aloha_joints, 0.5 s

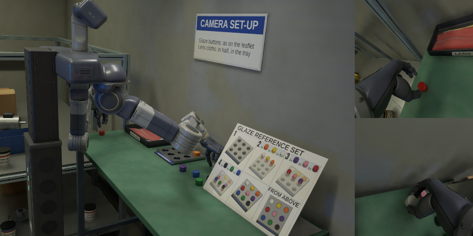R joints 30 64 -89 79 24 -87 98, 595 -188 31, 8 0 -100, 71 -70 6, 26, tips 15 25 124, 23 67 125, 7 66 125, -10 40 59, -22 41 54. L joints 80 4 -15 122 16 -88 -13, 287 491 70, 8 0 -100, -70 -71 -6, 43, tips 15 -18 125, 24 -76 126, 6 -76 126, -10 -40 66, -22 -39 60. Torso joints 607. Base. Camera -327 -1313 627, 51 82 -26, 86 -51 6
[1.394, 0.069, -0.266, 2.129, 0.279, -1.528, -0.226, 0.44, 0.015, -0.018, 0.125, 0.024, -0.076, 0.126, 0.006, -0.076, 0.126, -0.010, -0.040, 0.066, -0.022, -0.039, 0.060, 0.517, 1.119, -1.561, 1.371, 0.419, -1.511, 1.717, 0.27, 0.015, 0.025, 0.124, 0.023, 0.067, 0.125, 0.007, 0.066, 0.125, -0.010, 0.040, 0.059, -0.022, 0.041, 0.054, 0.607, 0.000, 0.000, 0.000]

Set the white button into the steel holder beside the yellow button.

[1.394, 0.069, -0.266, 2.130, 0.279, -1.528, -0.226, 0.45, 0.015, -0.018, 0.125, 0.024, -0.076, 0.126, 0.006, -0.076, 0.125, -0.010, -0.040, 0.066, -0.021, -0.039, 0.060, 0.346, 1.189, -1.494, 1.339, 0.474, -1.637, 1.769, 0.12, 0.015, 0.031, 0.123, 0.024, 0.064, 0.124, 0.006, 0.063, 0.124, -0.010, 0.041, 0.058, -0.021, 0.041, 0.053, 0.607, 0.000, 0.000, 0.000]
